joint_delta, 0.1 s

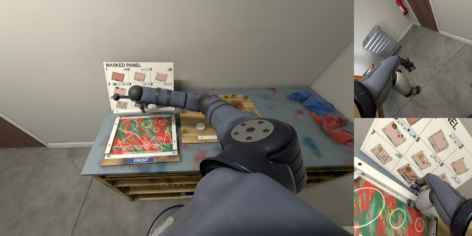R joints 51 41 -56 89 25 -88 78, 622 -309 955, 0 0 -100, 75 -66 0, 18, tips 15 28 124, 23 61 125, 6 61 125, -10 42 56, -22 42 51. L joints 99 69 -84 104 67 -90 64, 543 404 1182, -7 -3 -100, -85 -52 8, 52, tips 15 -13 124, 24 -80 125, 6 -80 125, -10 -40 66, -21 -40 59. Torso joints 789. Base. Head -46 49. Camera 106 -55 1497, 46 -47 -75, -72 -70 0

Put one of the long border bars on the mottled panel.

R491491495487486507511485t501511497i499494498m500494498r500500500l500500500 L500501500501501500500499t500500500i500500500r500500500l500500500 B500500500 E501500
